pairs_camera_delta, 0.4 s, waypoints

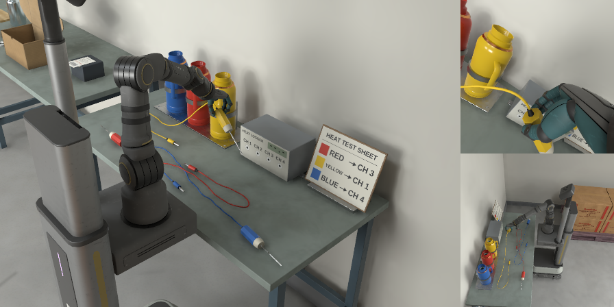R -40 -146 1839, 0 73 68, 85 -36 38, 26, tips 13 20 104, 17 57 105, 3 58 105. Base. Camera 1083, 1 -85 -53

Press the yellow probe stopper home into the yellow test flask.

position x=-24 y=-170 z=-27 rotation rx=+25.4 ry=-1.5 rz=+18.2 grip=-14 thumb thumb_x=+2 thumb_y=+20 thumb_z=-6 index index_x=+0 index_y=-13 index_z=-4 middle middle_x=+0 middle_y=-6 middle_z=-2
